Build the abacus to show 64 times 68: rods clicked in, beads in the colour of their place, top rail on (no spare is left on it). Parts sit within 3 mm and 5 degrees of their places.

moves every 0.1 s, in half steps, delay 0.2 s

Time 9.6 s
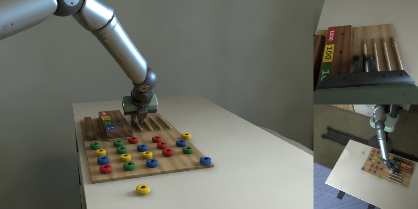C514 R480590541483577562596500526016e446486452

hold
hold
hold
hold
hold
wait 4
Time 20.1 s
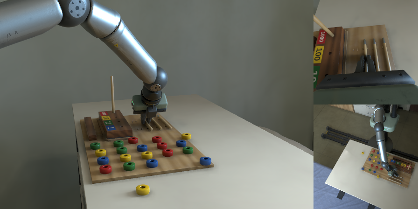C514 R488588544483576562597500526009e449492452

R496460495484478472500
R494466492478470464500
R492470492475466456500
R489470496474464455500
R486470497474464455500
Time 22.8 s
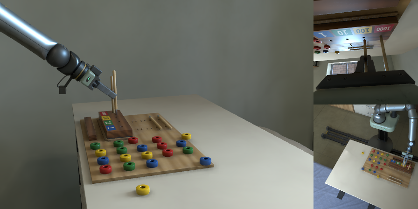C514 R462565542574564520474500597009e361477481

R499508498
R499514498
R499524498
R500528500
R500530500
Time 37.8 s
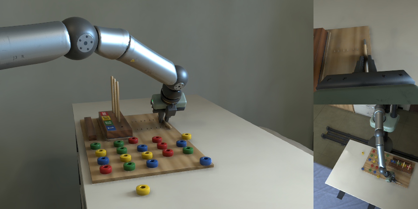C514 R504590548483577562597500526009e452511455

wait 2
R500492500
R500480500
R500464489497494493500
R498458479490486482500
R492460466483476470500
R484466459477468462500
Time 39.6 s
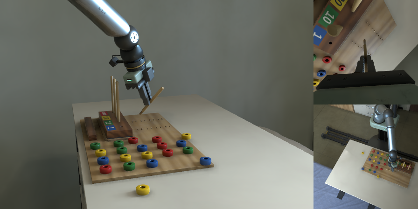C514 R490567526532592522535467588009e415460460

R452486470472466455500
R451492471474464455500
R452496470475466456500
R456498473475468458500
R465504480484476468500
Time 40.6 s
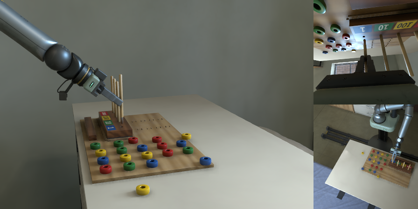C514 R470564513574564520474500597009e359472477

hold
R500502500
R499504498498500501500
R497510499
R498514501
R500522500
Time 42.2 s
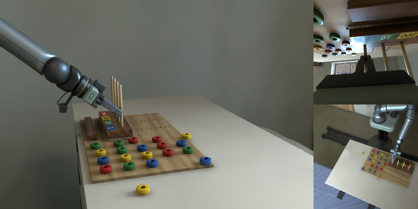C514 R470572512575562520474500597009e356481482

R500494500
hold
hold
R500494500500500500513
hold
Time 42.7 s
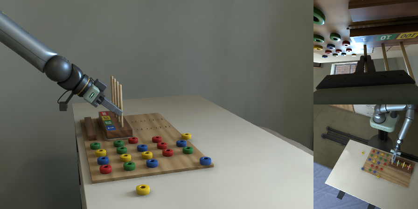C514 R470572512574565520474500597009e358478481

hold
hold
hold
hold
R490498491500500500506
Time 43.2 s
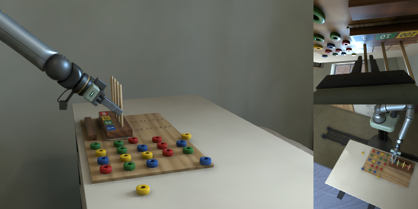C514 R470572512574565520474500597022e358478481

R484498479501504502519
R490506456501510506500
R502516434499516509500
R528526423498520512500
R553532421498522516500
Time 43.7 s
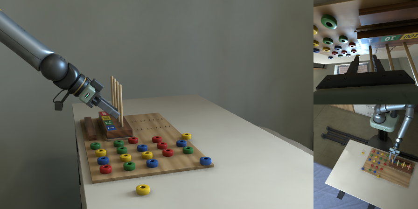C514 R468572505573567516479499598041e357475479

R570534424499524518500
R575530431499526518500
R567528443498522516500
R552526454498518512500
R528520473501510506500
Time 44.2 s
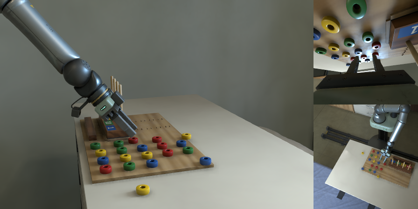C514 R484581485564577499502499600041e383469478

R510514489
R504506498
hold
R500500500498502501500
hold
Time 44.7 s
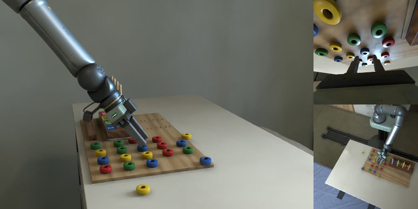C514 R490585480560580496508500600041e396470476

R500500500500500500500
hold
R500502500
R500510500
R499518498500500500495
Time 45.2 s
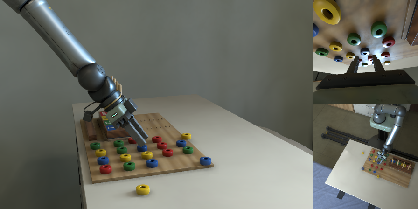C514 R490585479560580495509500600041e396470475

R499520498
R500520500
R498512501
hold
R500500500
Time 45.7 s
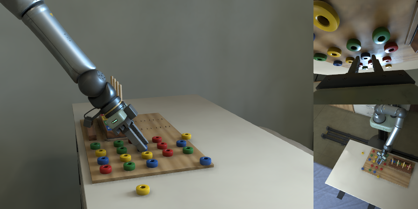C514 R490590479560580494509500600036e396474478

R502500499500500500464
R500500500
hold
hold
hold
hold
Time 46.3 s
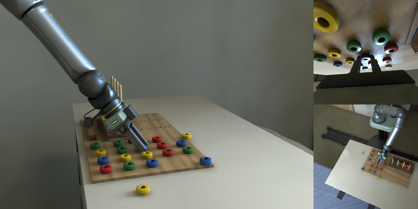C514 R489590479560580495509500600028e396474478

R500490500
R498474505500498500500
R492454517500494500500
R485436530500490500500
R480424544500486500500
R475420552500484500500e480436450
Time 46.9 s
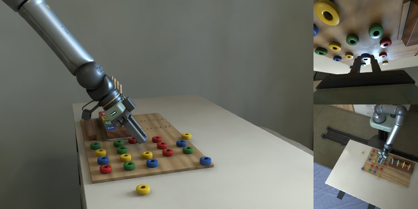C514 R488580483560580498504500600028e393465473

R473420558500482500500
R473422558500482500500
R469422559500482500500
R468426562500482500500
R469434564500482500500
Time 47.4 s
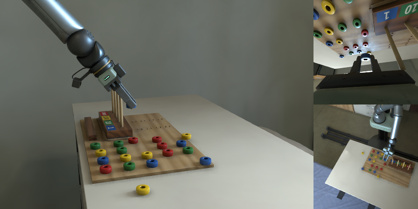C514 R480558499560580508487500599028e388449459

R469446559500484500500
R474468546500488500500
R483488531500492500500
R494502516
R498506505
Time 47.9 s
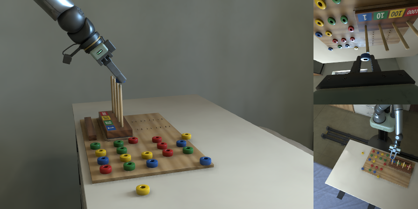C514 R472546513558580515474500597028e386444453

hold
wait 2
R500502500
R500506500
R501512497
R501522497
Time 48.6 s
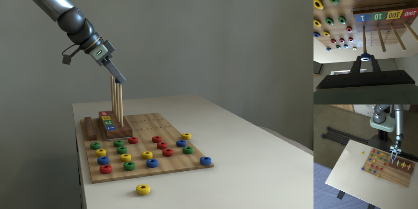C514 R472547513558580516474500597028e386445454

R500544500
R500568500
R500590500
R498600501
R500600500
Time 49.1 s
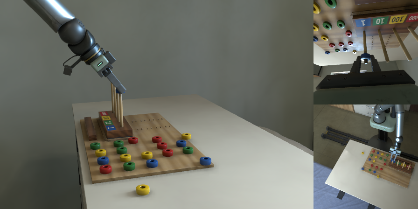C514 R472559513558580515474500597028e386453464

R500586500
R500558500
R499532498500500500514
R499512498
hold
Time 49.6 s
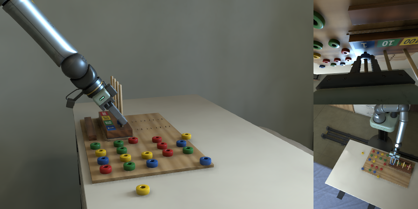C514 R472581513558580515474500597028e384467476

R500500500
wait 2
R489496496
R479490487500502500500
R474488470500508500500
R479490450500516500500
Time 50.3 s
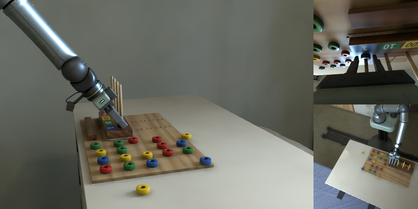C514 R471582512558580515474500597042e383468476

R503494431500524500500
R529498422500530500500
R558498427500532500500
R573494442500532500500
R586494456500532500500
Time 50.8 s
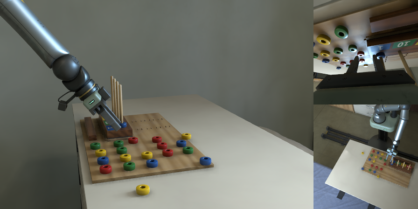C514 R472580495560580503495500600042e381465475

R593496469500530500500
R596500480500528500500e588518492
R597502488500526500500e588528492
R596508496500526500500
R590516502500524500500
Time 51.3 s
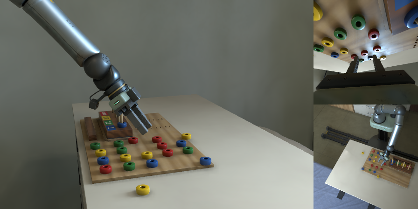C514 R494579486559580487521500598042e399468474

R576520504500520500500
R556522504500514500500
R530518504
R512512502502502499500
hold
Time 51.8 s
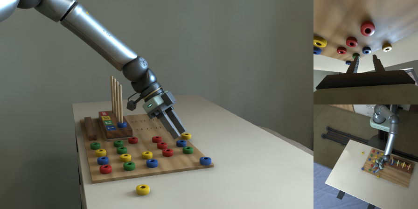C514 R517583486555580475541501591042e418481474

R500502500
hold
hold
R498508501500500500497
R498518501500500500494
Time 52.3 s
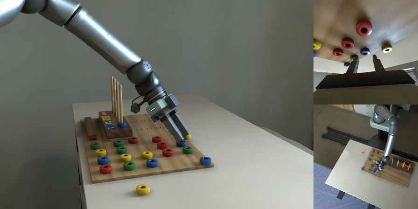C514 R518585487554580475542500591042e419483474

R498522501
R500520500
R500512500
hold
hold
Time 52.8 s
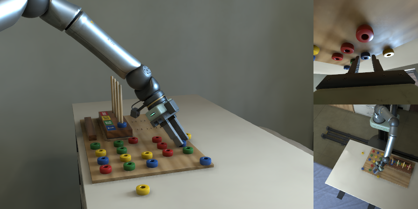C514 R518590487555580475542500591036e420486475

R500500500500500500464
hold
hold
hold
hold
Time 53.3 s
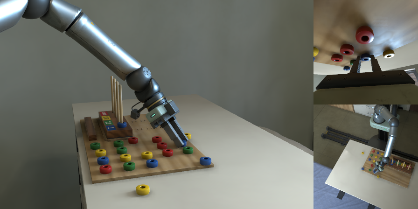C514 R518590487555580475542500591029e420486475

hold
R498488501
R492476501500498500500
R478458505500490500500
R461444510498484501500
R444436517498478501500
R432436525500472500500
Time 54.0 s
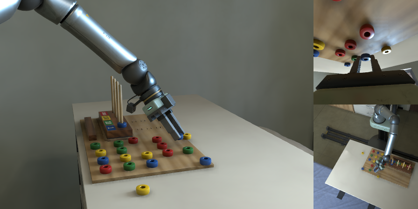C514 R513581488556580479535500594029e414478473

R431436532500470500500
R434434539500470500500
R437436545500470500500
R436436547500470500500
R437440551500470500500
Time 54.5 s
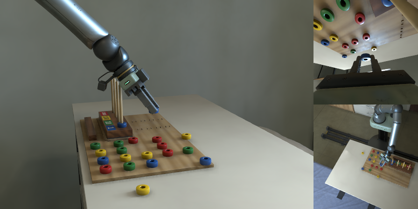C514 R494563497560580496507500600029e398458466

R434442550498470501500
R434446548498472501500
R438454542500474500500
R454472531500480500500
R470490517500488500500
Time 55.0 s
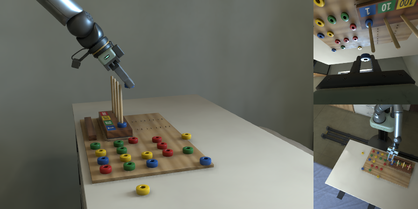C514 R478548510559580511482500598029e389448457

R486502508
R497504503
R501504502
hold
hold
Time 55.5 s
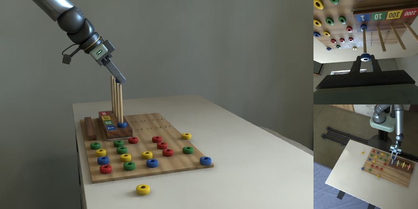C514 R472546513558580515474500597029e386445454

hold
R499502498
R499504498
R499510498
R499518498
R498538501
R498560501
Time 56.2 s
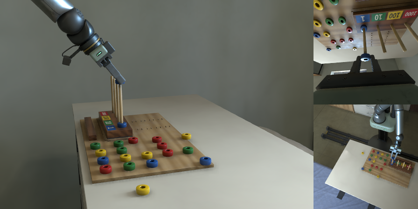C514 R472548513558580515474500597029e385446455

R500582500
R501594497
R500590500
R498578501
R500552500
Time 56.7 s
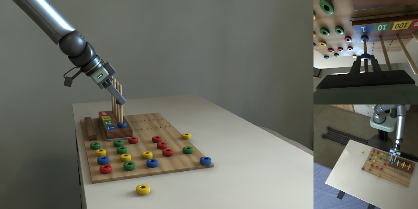C514 R472569513558580515474500597029e384459469

R500528500500500500513
R499512498
hold
R500500500
hold
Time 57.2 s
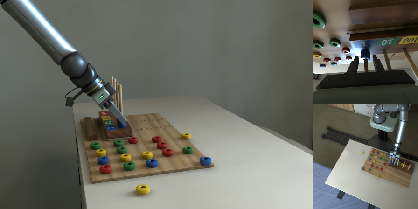C514 R472579513558580515474500597042e384465474

hold
hold
R489494496
R477490486
R472486466500504500500
R481486445500510500500
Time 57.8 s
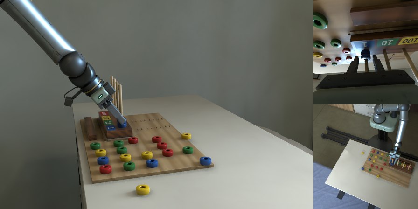C514 R469578511558580515474500597042e381464474

R509492431500516500500
R544500426500520500500
R574508433500522500500
R585512446500522500500
R592512456500522500500
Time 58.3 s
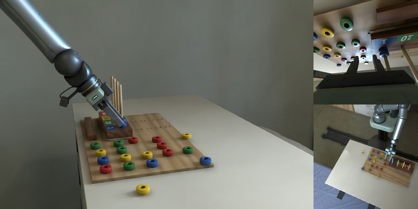C514 R474576495560580508487500599042e380461472

R597512458500522500500
R596512461500522500500
R596512461500522500500e589520484
R596512461500520500500e589524479
R595512459500520500500
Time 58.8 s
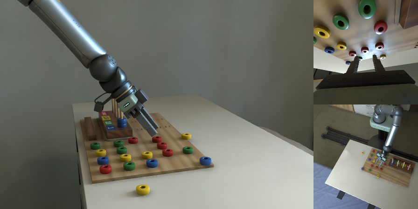C514 R500580483560580494509500600042e401467472

R576516465500518500500
R557518471502514499500
R532514484502508499500
R513510494500502500500
R504506498
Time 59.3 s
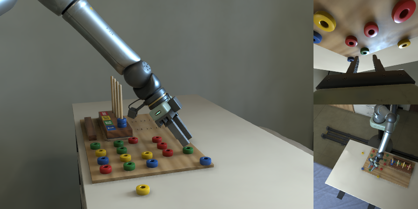C514 R521584474558580485525500597042e422474467

hold
hold
hold
R498508501500500500497
R497518499500500500494
R498522501
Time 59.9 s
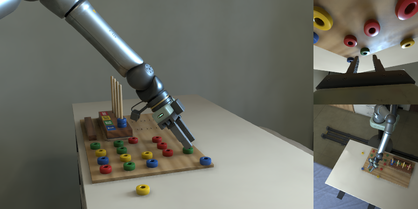C514 R522585473558580485525500597042e424477467

R500520500
hold
R499504498
hold
R500500500500500500464
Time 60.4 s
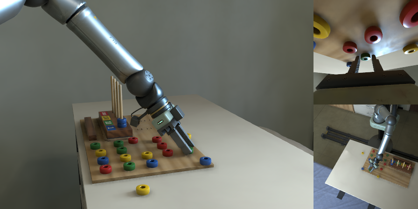C514 R522590473558580485525500597036e424479469

hold
hold
hold
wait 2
R497488503
R492474508500498500500
